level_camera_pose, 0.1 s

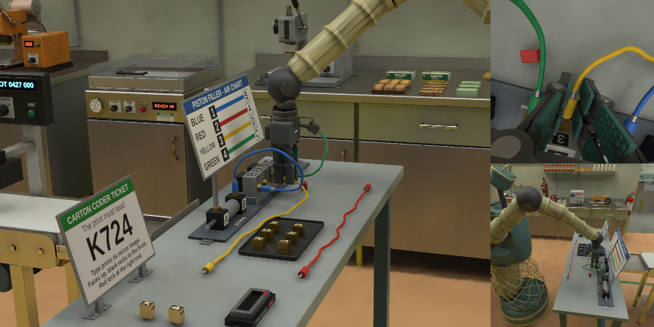R 83 562 1873, 0 100 0, -37 0 -93, 13. Camera 617, -1 27 96, 100 3 0
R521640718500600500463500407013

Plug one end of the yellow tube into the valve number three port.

R520640719500600501463500407000
